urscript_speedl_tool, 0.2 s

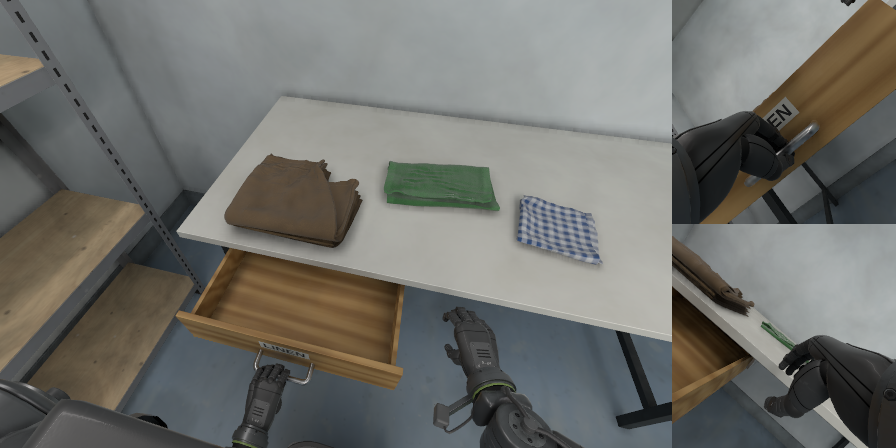R 210 560 220, -4 85 53, 7 -53 85, 39, tips 12 14 105, 17 65 105, 3 66 105, -11 65 102, -23 67 92. L -112 708 186, 18 67 72, -17 75 -64, 0, tips 13 -37 102, 18 -44 104, 4 -43 103, -10 -44 102, -23 -51 92. Base. Head 14 49. Camera 1387, 0 75 66, 100 0 0

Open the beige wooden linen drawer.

speedl(in_tool([0.000, 0.000, 0.000, 0.00, 0.00, 0.00]), a=5) # right
rq_move(130) # right
set_thumb([0.000, 0.000, 0.000]) # right
set_index([0.000, 0.000, 0.000]) # right
set_middle([0.000, 0.000, 0.000]) # right
set_ring([0.000, 0.000, 0.000]) # right
set_little([0.000, 0.000, 0.000]) # right
speedl(in_tool([0.000, 0.040, -0.044, 0.00, 0.00, 0.00]), a=5) # left
rq_move(255) # left
set_thumb([0.000, 0.000, 0.000]) # left
set_index([0.000, 0.000, 0.000]) # left
set_middle([0.000, 0.000, 0.000]) # left
set_ring([0.000, 0.000, 0.000]) # left
set_little([0.000, 0.000, 0.000]) # left
set_base([0.000, 0.000, 0.00])
set_head([0.00, 0.00])
